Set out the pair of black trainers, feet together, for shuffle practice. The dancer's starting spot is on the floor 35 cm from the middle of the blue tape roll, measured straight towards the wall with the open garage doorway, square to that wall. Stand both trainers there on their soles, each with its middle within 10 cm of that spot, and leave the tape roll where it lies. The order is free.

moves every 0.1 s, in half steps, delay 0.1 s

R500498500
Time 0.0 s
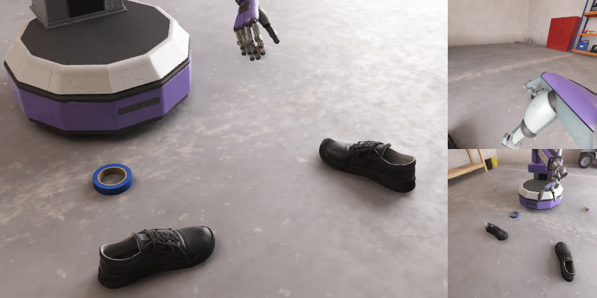C537 R530674595551579466458488410093t515490622i521603619m504605623r487605619l472601598e490634647

R504498500496494502500
R513500499492486506500
R520500500487480510500
R526502499484474512500
R529502500484472512500
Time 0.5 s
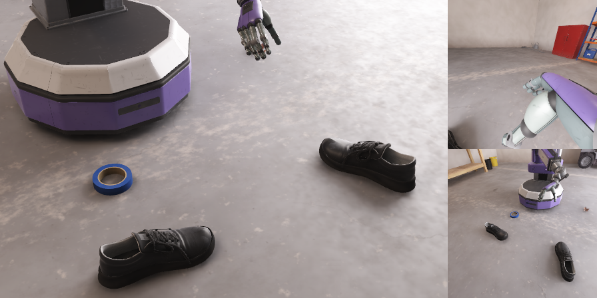C537 R533674595550580466469480407093t515490622i521603619m504605623r487605619l472601598e490635647

R528502498483472515500
R530502497481472515500
R530502499481470515500
R530504499481470515500
R530504499481470515500
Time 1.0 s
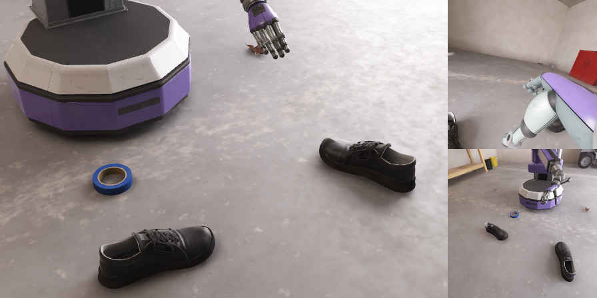C537 R540675595547581466497463407093t515490622i521603619m504605623r487605619l472601598e492639646

R533506500481470515500
R531506501481470515500
R531506501479470516500
R530506499479472516500
R530506499479472516500
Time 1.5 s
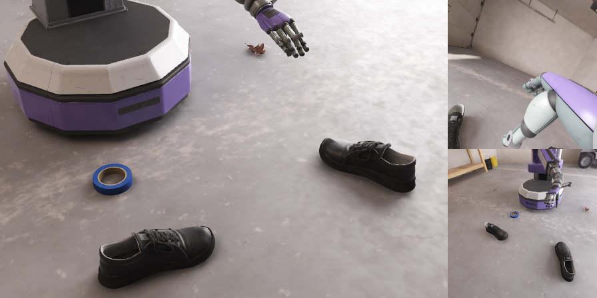C537 R549677595544582463528449419093t515490622i521603619m504605623r487605619l472601598e493643643

R530506499479472516500
R530508499479472516500
R530508499480472518500
R531508501480472518500
R531508501477472517500
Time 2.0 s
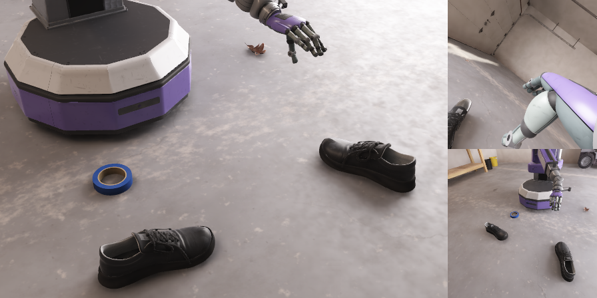C537 R557680594540582459555442439093t515490622i521603619m504605623r487605619l472601598e496646639

R530510499477472517500
R530510499479472516500
R530510499479472516500
R531510501479474516500
R531510501477474517500
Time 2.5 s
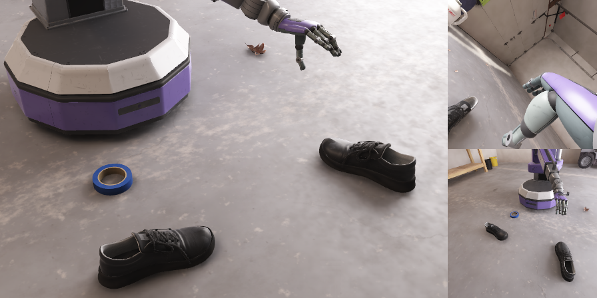C537 R565683594538579453576444467093t515490622i521603619m504605623r487605619l472601598e501649634

R531510501477472517500
R529510500477472517500
R529510500477472517500
R529510500479474516500
R530512499479472516500
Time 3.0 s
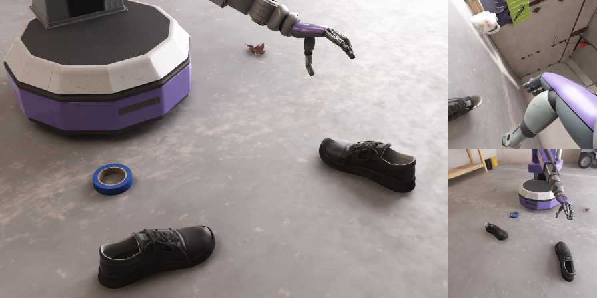C537 R573686594538575446589454498093t515490622i521603619m504605623r487605619l472601598e506651629

R530512499477472517500
R530512499477472517500
R529510502479474516500
R529512502479474516500
R529512500477472517500
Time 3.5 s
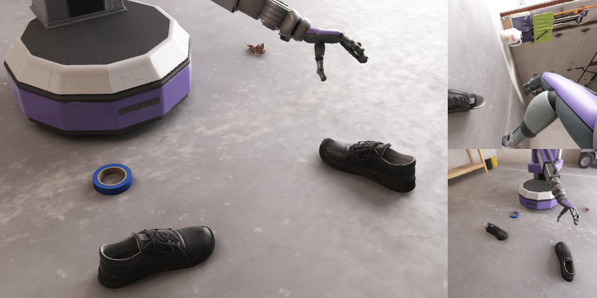C537 R581690593540570441592470527093t515490622i521603619m504605623r487605619l472602598e513652624

R529514500477472517500
R529514500477472517500
R529514500479472516500
R528514498480472518500
R528514498480472518500
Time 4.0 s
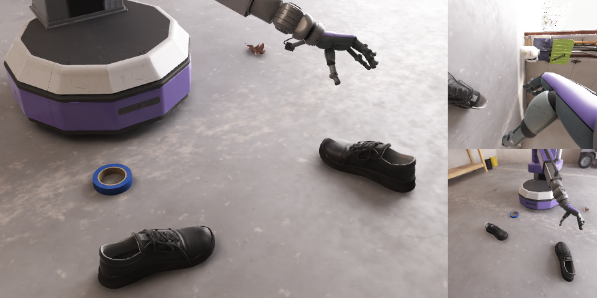C537 R588694593544565438585493553093t515490622i521603619m504605623r487605619l472601598e522653619

R528512498479474516500
R529512500479474516500
R526512499481474515500
R526514499483474515500
R522512499484478514500
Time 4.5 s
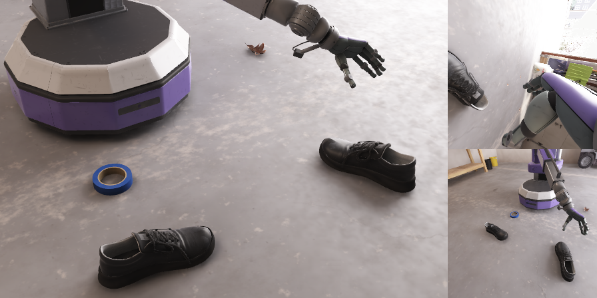C537 R596698593549561438569516570093t515490622i521603619m504605623r487605619l472601598e531653614

R520510500486480513500
R513504500491488509500
R506500499495494504500
hold
hold
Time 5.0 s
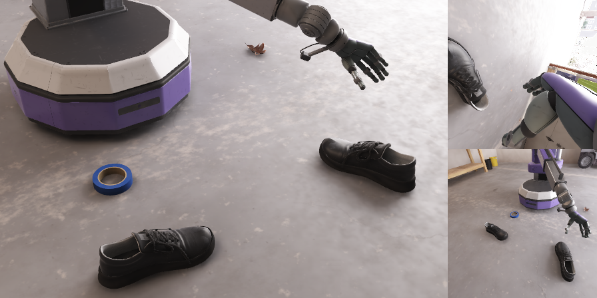C537 R600700592552559439558528576093t515490622i521603619m504605623r487605619l472601598e538653612

hold
hold
hold
R498494501
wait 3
R500498500
R500506500e501510502
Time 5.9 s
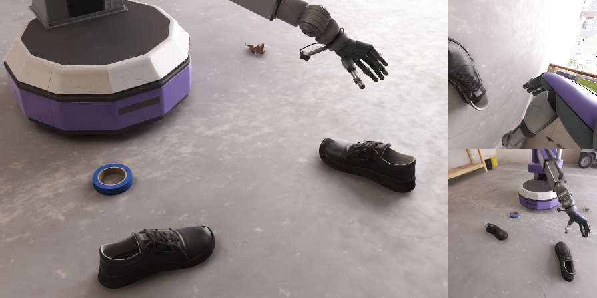C537 R599699592552559439558528576093t515490622i521603619m504605623r487605619l472601598e538652612

R500520500e501524502
R500536500e500540500
R498548501e500550500
R498550501e500554500
R500550500e500554500
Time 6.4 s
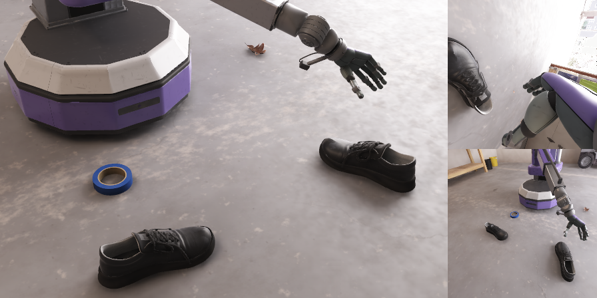C537 R599708592552559439558528576093t515490622i521603619m504605623r487605619l472601598e538659612

R500546500e502548499
R500542500e500546500
R498540501e498544501
R500536500e500540500
R500532500e500538500
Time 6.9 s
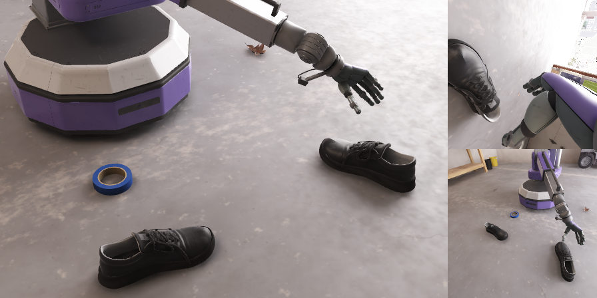C537 R599720593552559439558528576093t515490622i521603619m504605623r487605619l472601598e538672612

R500536500e500542500
R498536501e500540500
R500526500e501530502
hold
Re500504500
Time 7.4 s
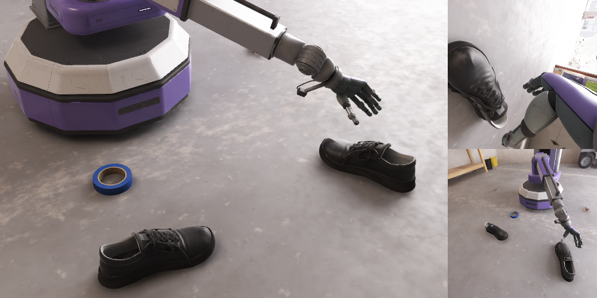C537 R600729592552559439558528576093t515490622i521603619m504605623r487605619l472601598e538681612

hold
hold
hold
hold
R509522491t500502500i500499500r500498500l500499501
R518546483t500507501i500497501m500498500
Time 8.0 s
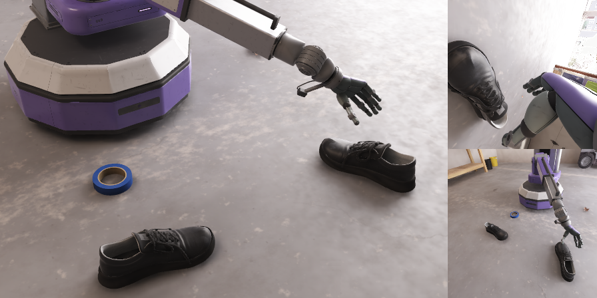C537 R600729592552559439558528576093t515490622i521603619m504605623r487605619l472601598e538681612

R525564478t500501500i500499500m500499500r500499500
R524568480499502498500t500506501i500497501m500498500
R518568483t500498499i500501500m500499500
R511566491
R505556496
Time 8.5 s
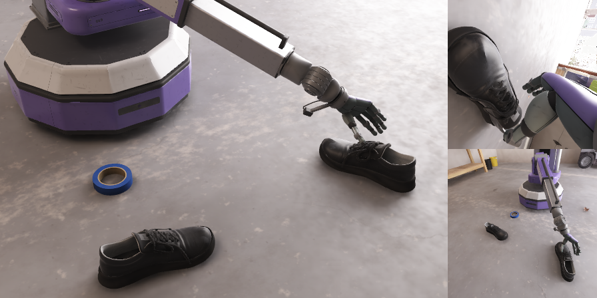C537 R605744588552559438559528576092t515496623i521601620m504603623r488604619l472600599e544695608

R502548499t500498500
R499538498
R498530501
R500516500
hold
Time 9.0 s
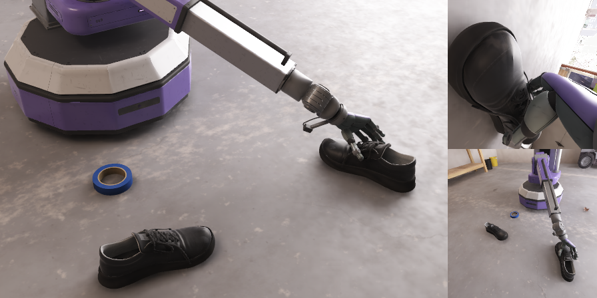C537 R605757587552559438559528576093t515492622i521602619m504603623r488604619l472600599e545706607

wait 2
Rt500503500i500497501m500496500r500497500l500498501
Rt500507500i500494502m500493500r500493500l500495503
Rt500510500i500491502m500490500r500490500l500493503
Rt500511500i500490502m500490500r500490500l501493503
Rt500511500i500490502m500489500r500490500l501493503
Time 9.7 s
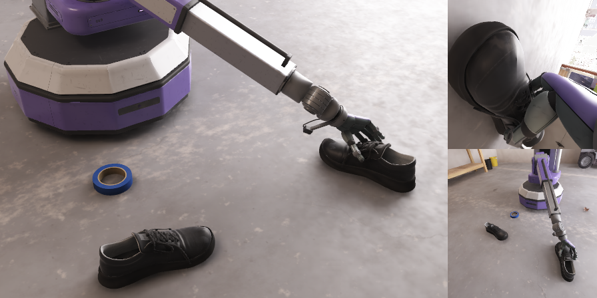C537 R606757587552559438559528576083t515498622i521596621m504596623r488597620l472596602e545707607

Rt500509500i500492501m500489500r500489500
Rt500499500m500498500l500494502
Rt500504500i500491501m500503500l500494502
Rt500510500i500490501m500502500
Rt500514500i499490501
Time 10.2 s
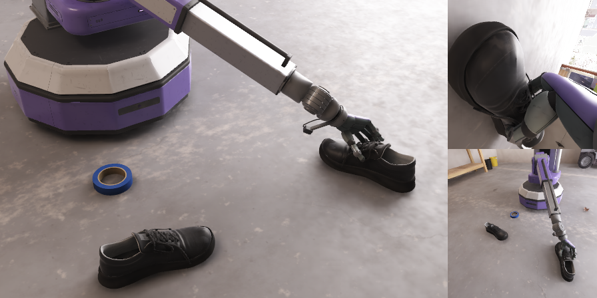C537 R606757587552559438559528576071t515502622i521590622m504587623r488583620l472586605e545707607

hold
Rt500511500i499489501
hold
hold
R500472500
R500446500
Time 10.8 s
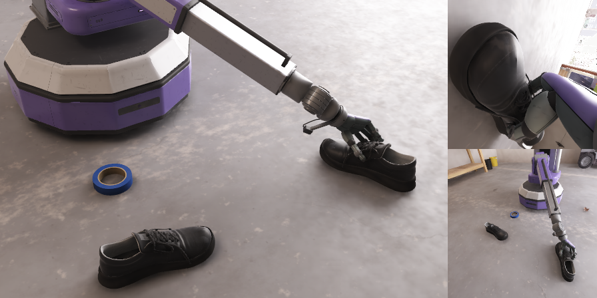C537 R606757587552559438559528576068t515505623i521589623m504587623r488583620l472584606e545707607

R500432500t500514499i500485501m500495500r500499500
R498438501r500496500l500496501
R498458501
hold
hold
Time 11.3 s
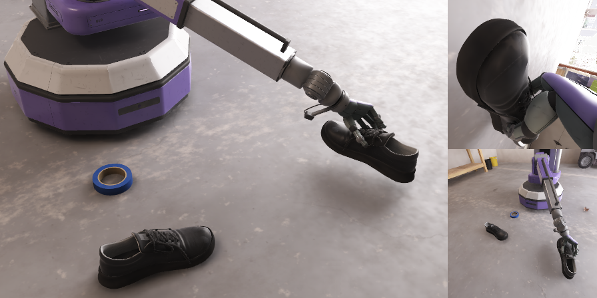C537 R605745587552559438559528576064t516507623i522587623m504583623r488580620l472580607e544696607

hold
R500496500
R486490504500496500500
R461478511500488500500
R434472519500478500500
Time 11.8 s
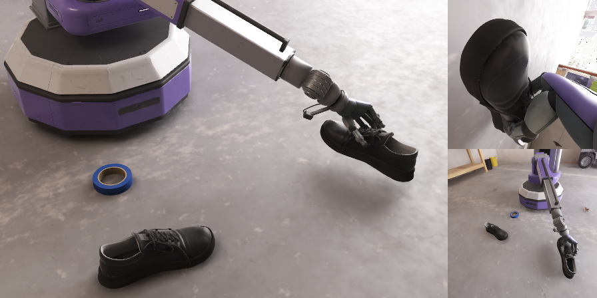C537 R604744588553559439558528577061t516509623i522587623m504583623r488579620l472580607e544696607

R414476524500472500500
R404484526500470500500
R396488528500468500500
R395490531500468500500
R393492530500466500500
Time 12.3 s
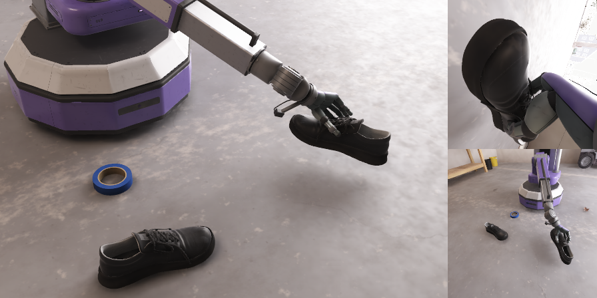C537 R581740595567559454537528589060t516509623i522586623m504582623r488579620l472580607e523691606

R389494531500464500500
R391494530501466502500
R391496530501466502500
R391498530501464502500
R391498530501464502500
